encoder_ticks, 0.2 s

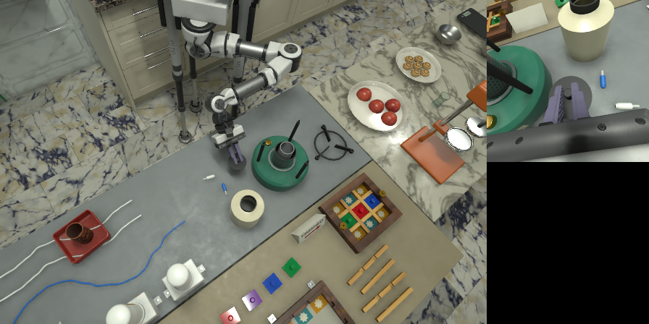R joints -91 95 87 137 132 87 -89, 666 234 105, 56 49 -67, 66 -75 0, 13. Torso joints 548. Base. Camera 1159 233 1104, -44 2 -90, -15 98 10
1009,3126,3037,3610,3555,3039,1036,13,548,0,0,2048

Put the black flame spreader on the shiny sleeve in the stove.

1007,3164,2938,3592,3456,3062,1072,0,548,0,0,2048
